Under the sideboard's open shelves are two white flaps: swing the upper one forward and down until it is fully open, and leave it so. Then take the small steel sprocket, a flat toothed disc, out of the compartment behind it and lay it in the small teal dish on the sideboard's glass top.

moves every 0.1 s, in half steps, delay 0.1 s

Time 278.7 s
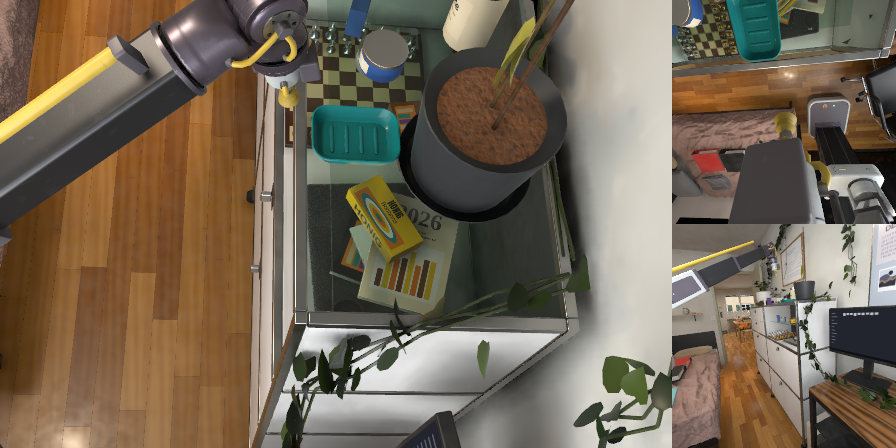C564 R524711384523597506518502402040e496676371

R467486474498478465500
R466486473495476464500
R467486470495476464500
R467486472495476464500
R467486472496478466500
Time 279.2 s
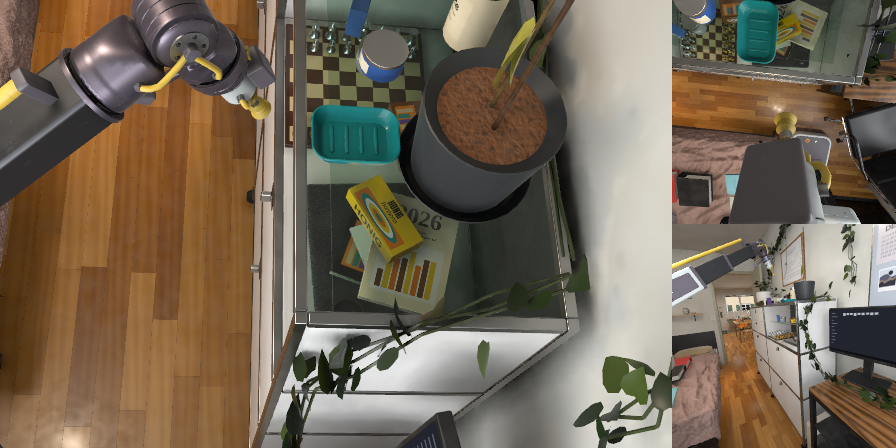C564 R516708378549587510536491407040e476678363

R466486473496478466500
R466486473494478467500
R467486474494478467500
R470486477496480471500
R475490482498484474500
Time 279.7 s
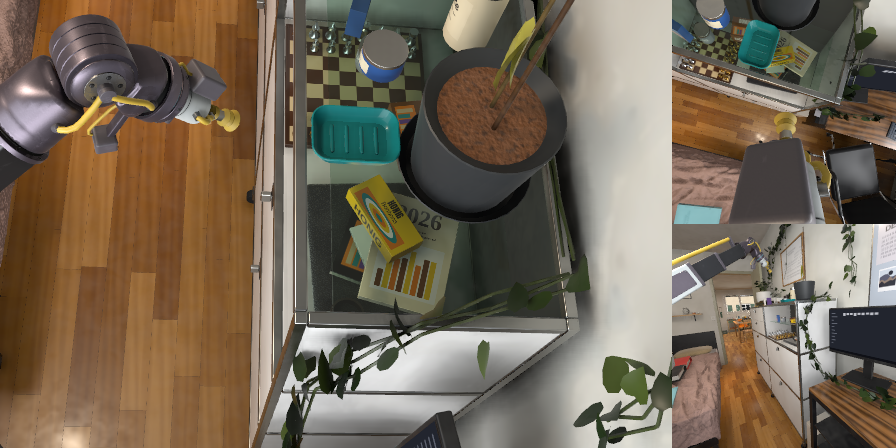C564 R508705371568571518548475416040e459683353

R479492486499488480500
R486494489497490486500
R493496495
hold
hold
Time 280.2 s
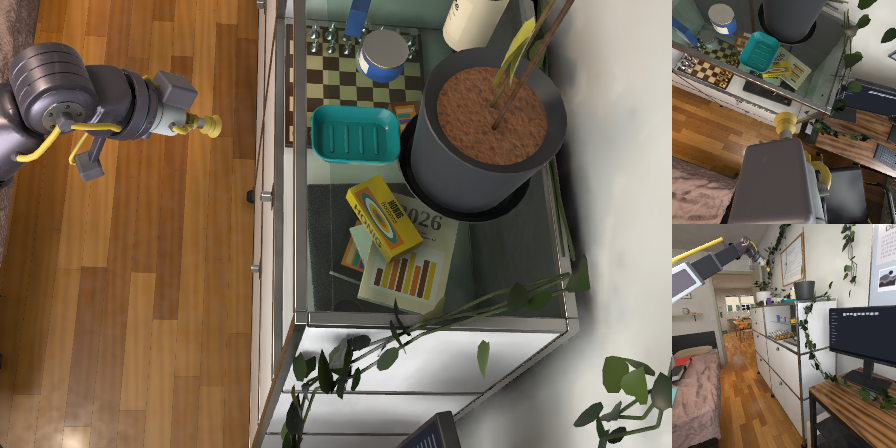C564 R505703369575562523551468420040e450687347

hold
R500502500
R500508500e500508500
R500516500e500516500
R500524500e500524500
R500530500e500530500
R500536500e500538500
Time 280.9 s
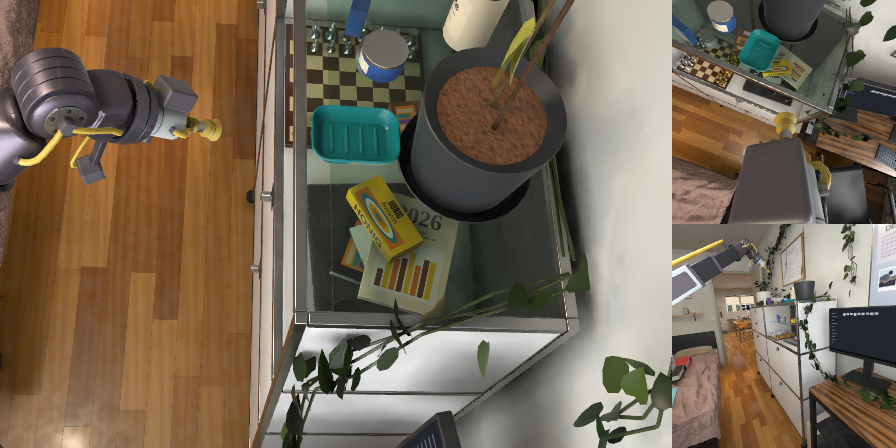C564 R505706369575562523551468420040e450689347

R500544500e499544498
R500550500e499552498
R500556500e499556498
R500562500e499562498
R500564500e497564499
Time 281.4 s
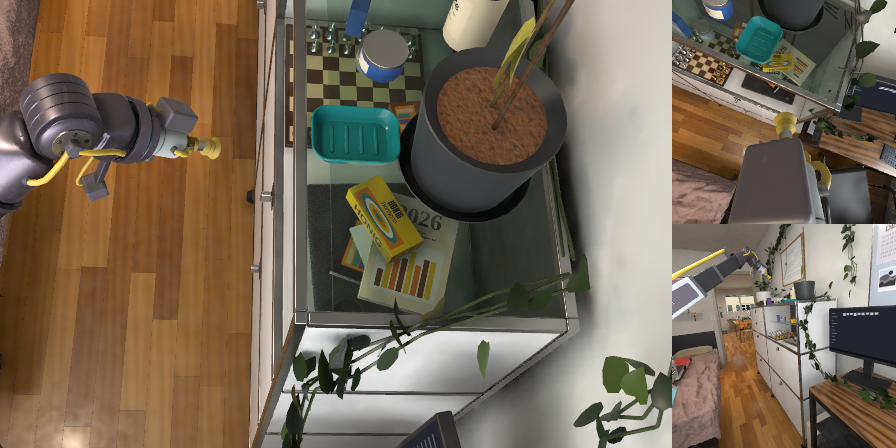C564 R505717369575562523551468420040e450701347

R500560500e499560498
R500552500e499554498
R500550500e499552498
R499550498e499552498
R499550498e499552498
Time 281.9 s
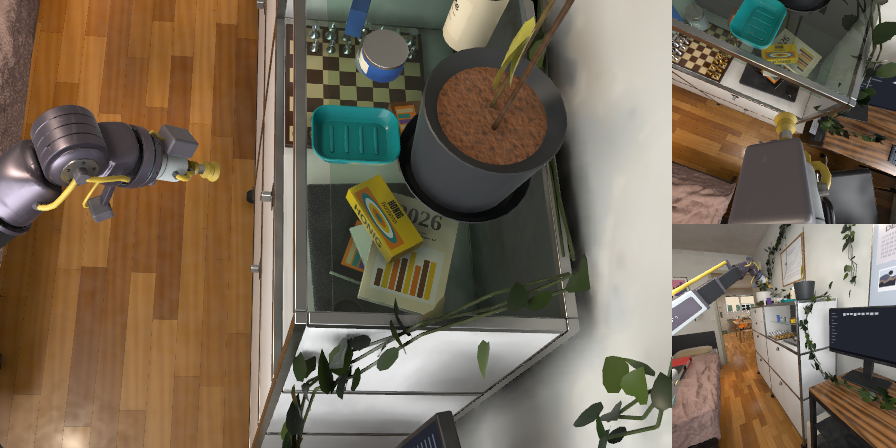C564 R505731369575562523551468420040e450714347

R500550500e499552498
R500552500e500552500
R500552500e500554500
R500552500e499554498
R500552500e500552500
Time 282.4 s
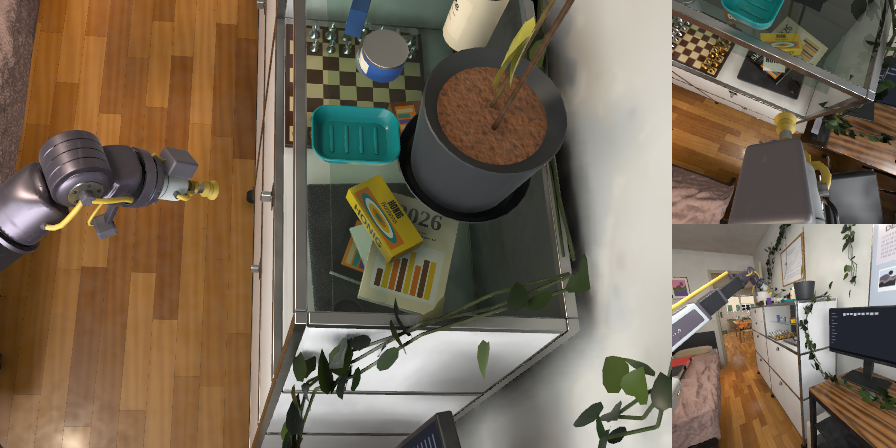C564 R505744369575562523551468420040e450727347

R500550500e500552500
R500550500e500552500
R500550500e500552500
R500554500e499554498
R500554500e499554498
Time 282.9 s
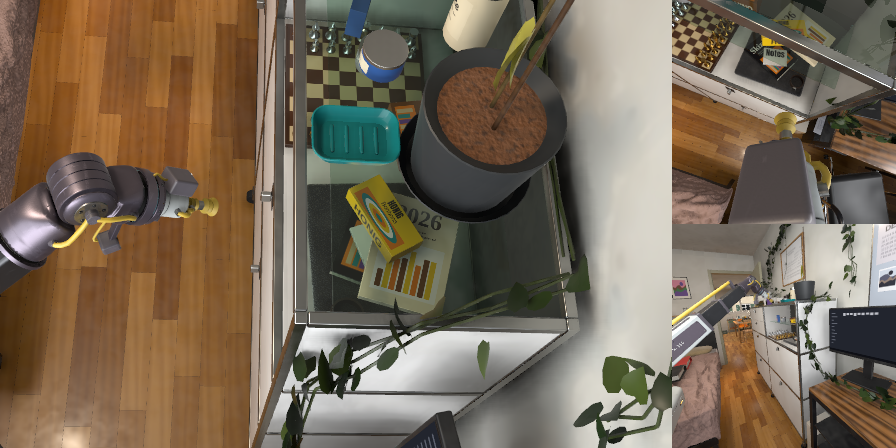C564 R505756369575562523551468420040e450739347

R500552500e499554498
R500550500e499552498
R500550500e499552498
R500550500e499552498
R500550500e499552498
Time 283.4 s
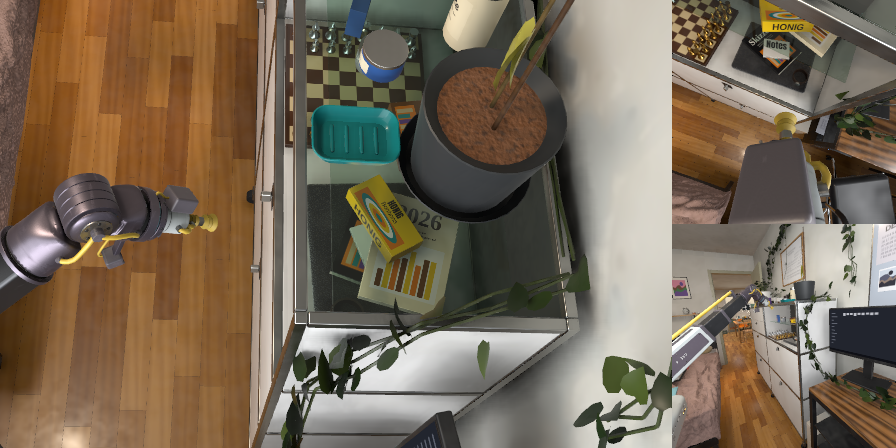C564 R505769369575562523551468420040e450752347

R499552498e499554498
R499550498e499552498
R500550500e499552498
R500552500e500552500
R500552500e500552500
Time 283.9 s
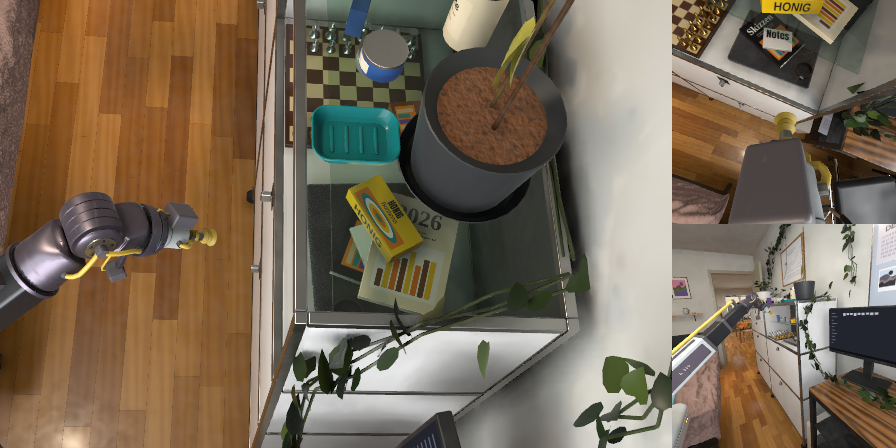C564 R505781369575562523551468420040e450764347

R500550500e499552498
R500548500e500548500
R500550500e500552500
R500548500e500550500
R500544500e500546500
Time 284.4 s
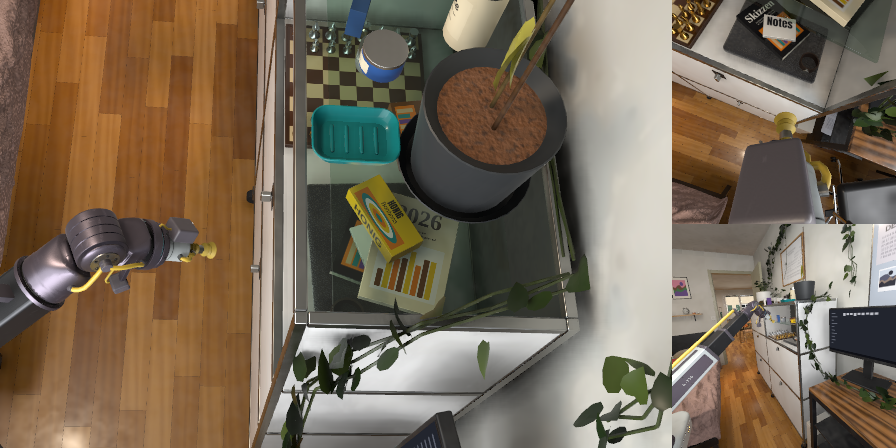C564 R505793369575562523551468420040e450777347

R500538500e500540500
R500530500
R500522500e500524500
R500516500
hold
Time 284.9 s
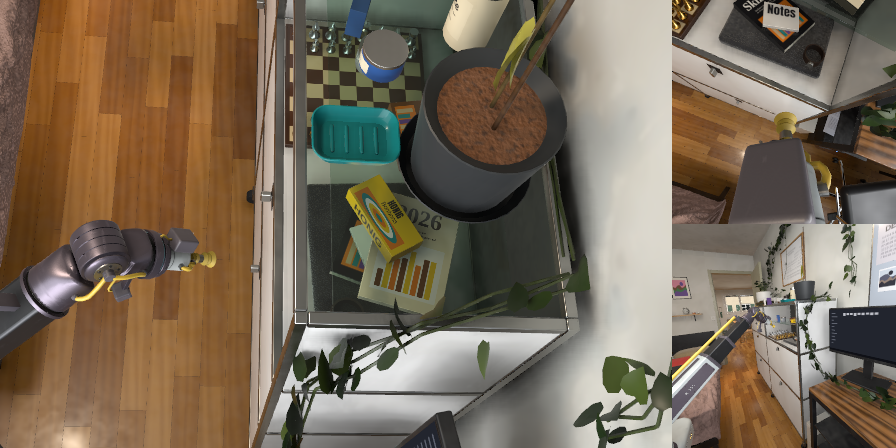C564 R505801369575562523551468420040e450785347

hold
hold
hold
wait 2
R500506500
R500516500e500516500
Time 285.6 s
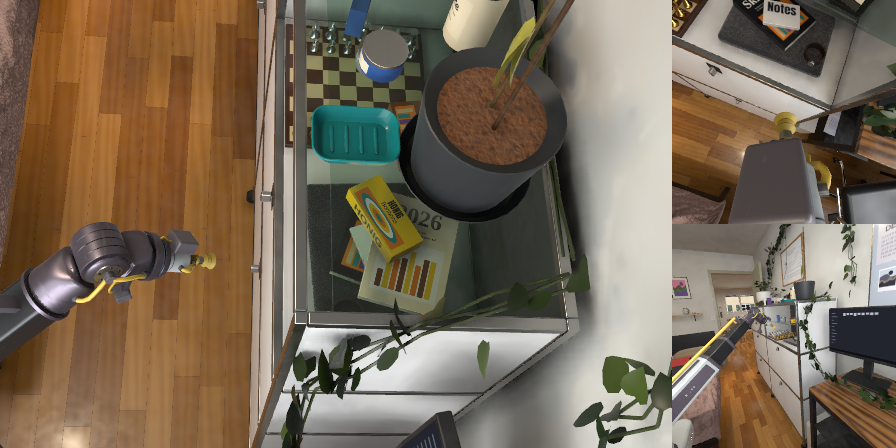C564 R505803369575562523551468420040e450786347

R500528500e499528498
R499538498e499538498
R500544500e499546498
R500550500e500552500
R500560500e500560500
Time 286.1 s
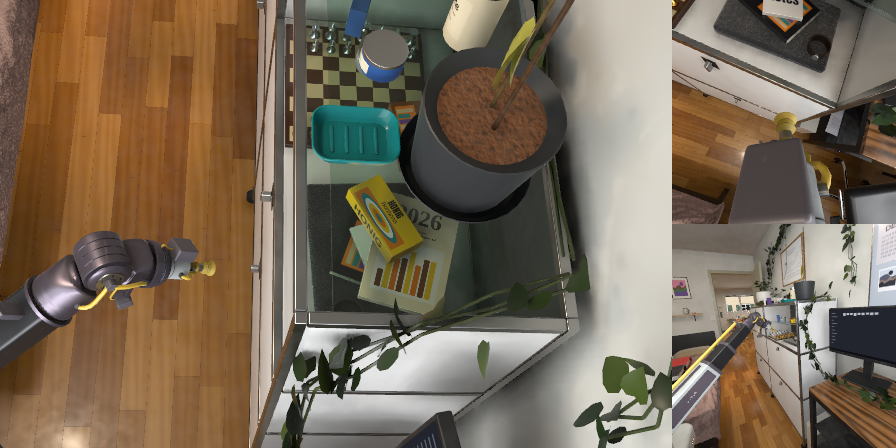C564 R505811369575562523551468420040e450793347

R500566500e499566498
R500562500e499562498
R500554500e500556500
R500552500e499552498
R500552500e500552500
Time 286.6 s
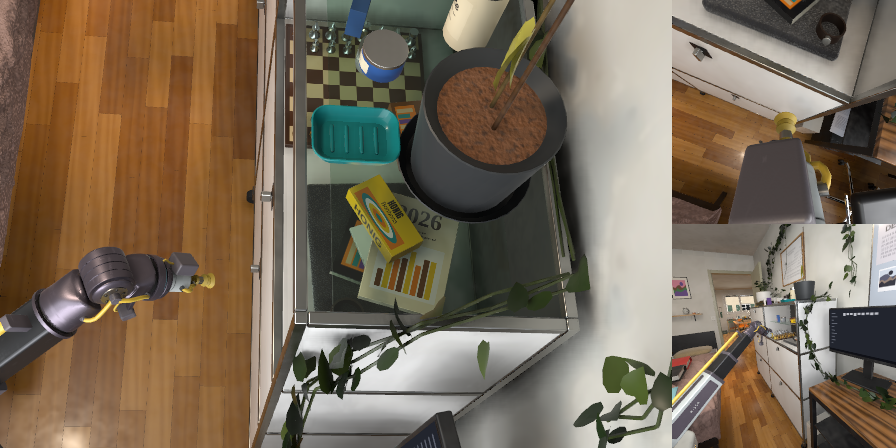C564 R505825369575562523551468420040e450808347

R500552500e499554498
R500550500e499552498
R500552500e499552498
R500552500e499552498
R500552500e499552498
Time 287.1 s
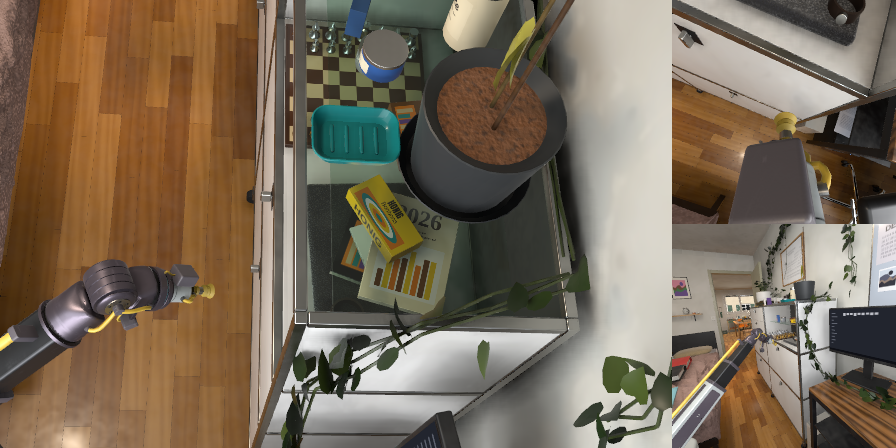C564 R505838369575562523551468420040e450820347

R500550500e499550498
R500550500e499552498
R499550498e499550498
R500550500e499552498
R500550500e499550498
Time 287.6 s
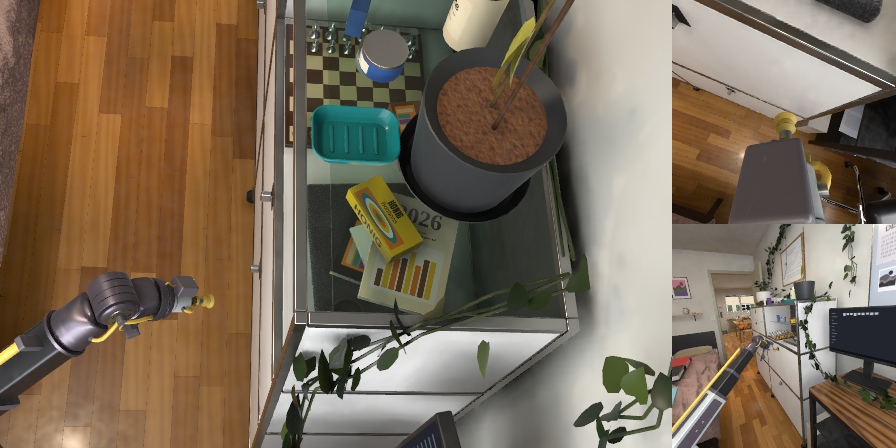C564 R505850369575562523551468420040e450833347

R500550500e500552500
R500552500e499554498
R500552500e499552498
R500548500e500550500
R500540500e500542500
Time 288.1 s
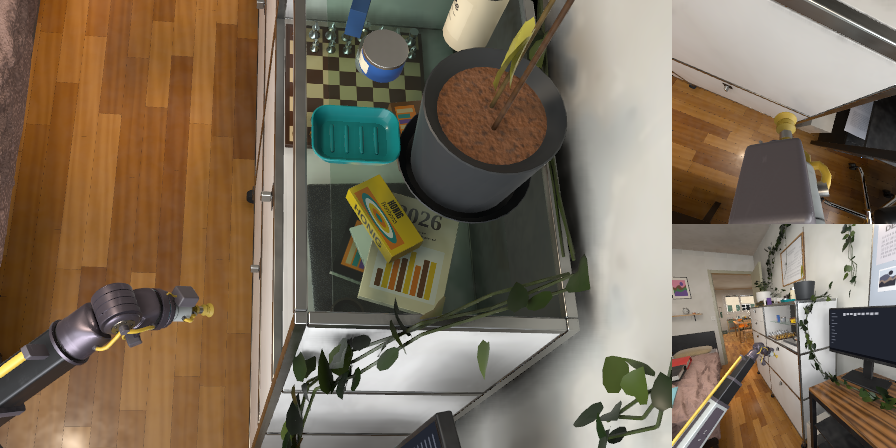C564 R505863369575562523551468420040e450845347

R500530500e502532499
R500520500
hold
hold
hold
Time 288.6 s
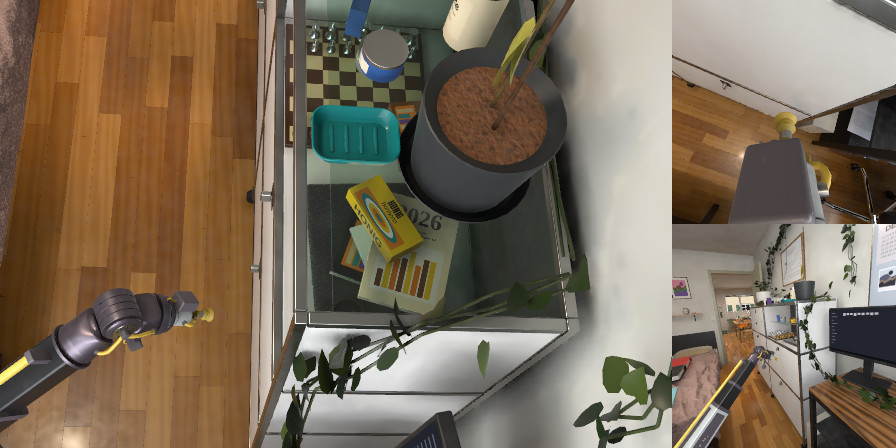C564 R505868369575562523551468420040e450852347

hold
R507500501501502493500
R514498502501504484500
R524496503498504474500
R529492503497506468500
R534492505497508463500
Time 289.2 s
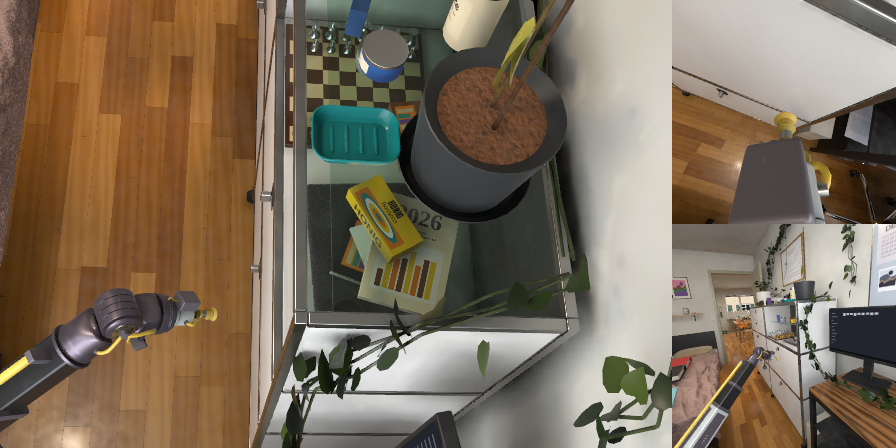C564 R507868369581555522546463419040e450854348

R536490504495508460500
R536490504492510459500
R536490504492510462500
R537490506490512463500
R541492506491512464500
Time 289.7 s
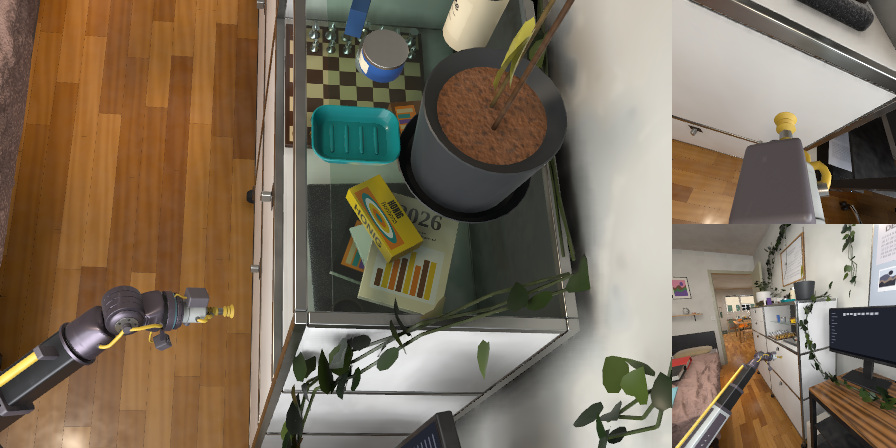C564 R515865370595528513526448419040e451864352

R546490506490510467500
R552492505490510471500
R553494502492508480500
R551498503495506487460
R543498500498502492500
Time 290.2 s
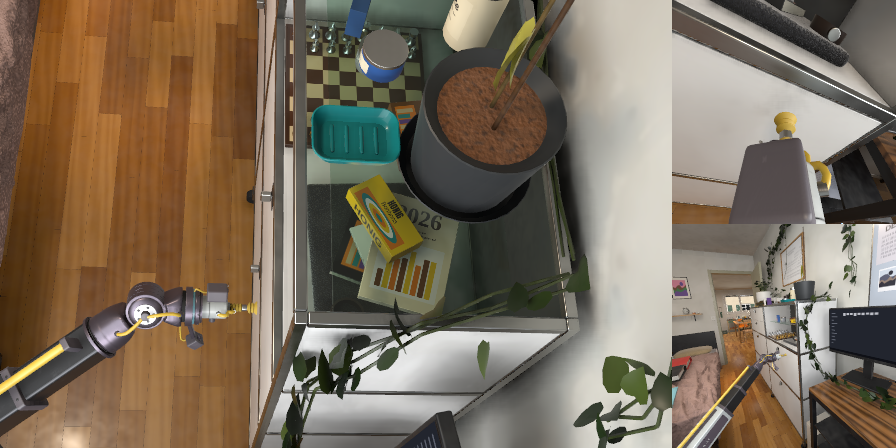C564 R527863372600504504505437423040e459872358

R532500501
R516500501
hold
hold
R498500501501500497500
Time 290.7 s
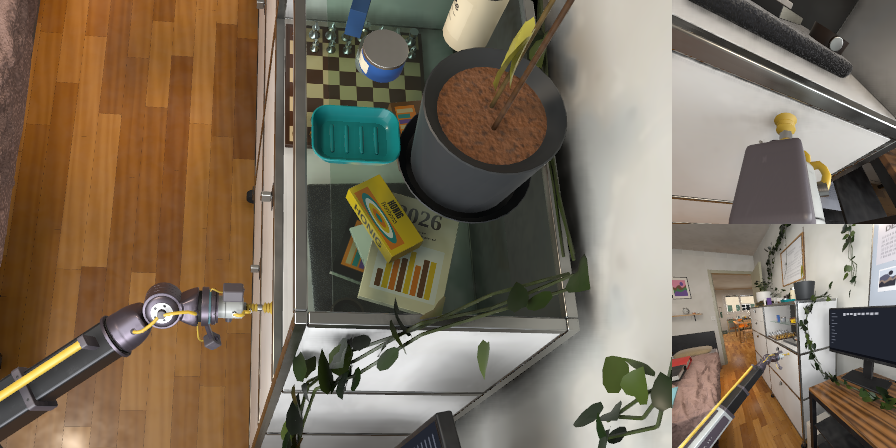C564 R533863372600500503502436423000e465873359

R488500499499500494500
R469502500501500488500
R447502498501500484500
R420508498501500475500
R400514498501500468500
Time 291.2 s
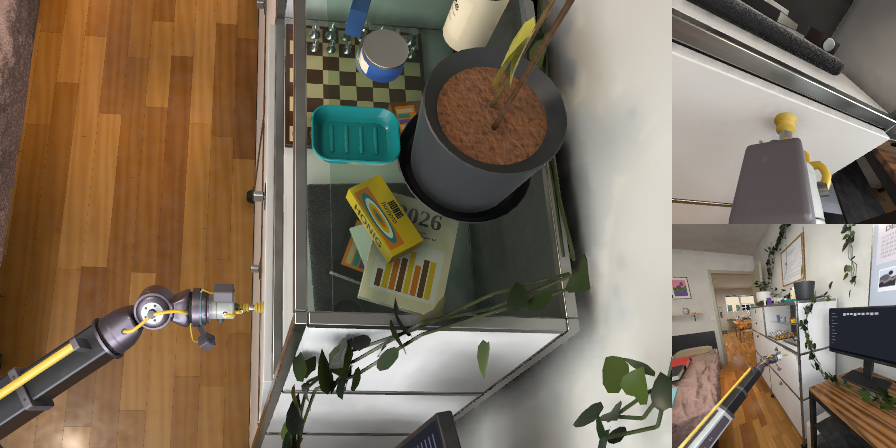C564 R527863372600492502497436423000e461876358

R384524497500500462500
R379534497501500459500
R379544497501502459500
R384552497502502461500
R388560497503504462500
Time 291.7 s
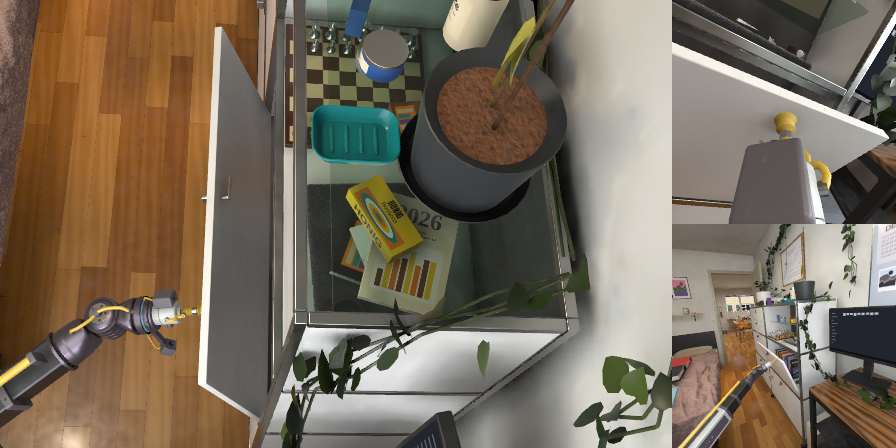C564 R501869371592461501476441423000e439894356

R392568499504504464500
R398576499504506464500
R403582500505506466500
R412590500506506468500
R420594501506506468500
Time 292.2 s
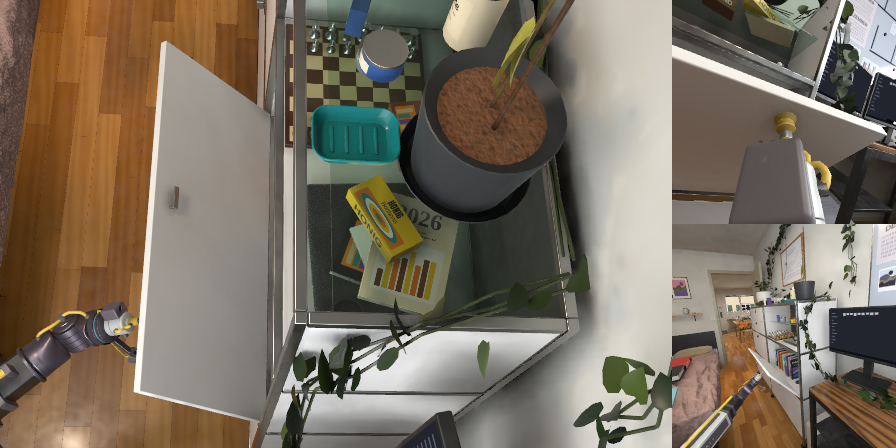C564 R475886370576436496457454422000e421918356

R428598501507506470500
R433604501509506469500
R443606502509506470500
R450610503509506470500
R459612503509504470500
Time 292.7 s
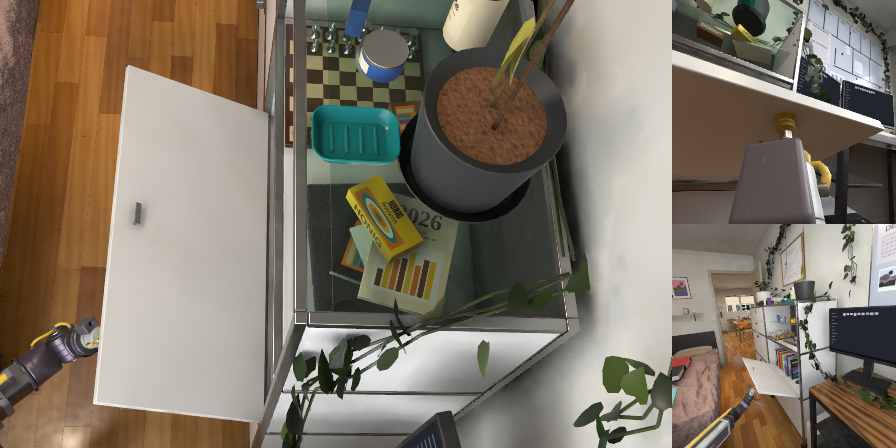C564 R458910370557418489444472422000e413944357

R466614504510504472500
R473610505510504472500
R483598506508504476500
R491586505508504480500
R496572506507504483530
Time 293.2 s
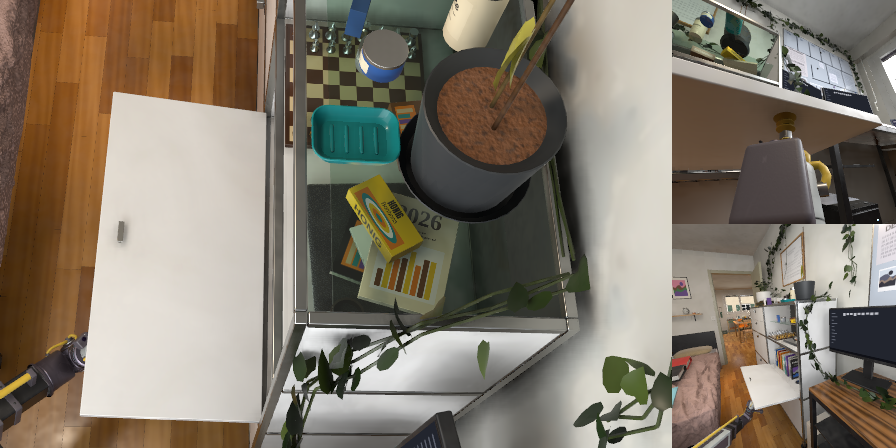C564 R450936369535408483439491421000e416970361

R500554504507502487500
R501540506504502491500
R503520505
hold
R499500498
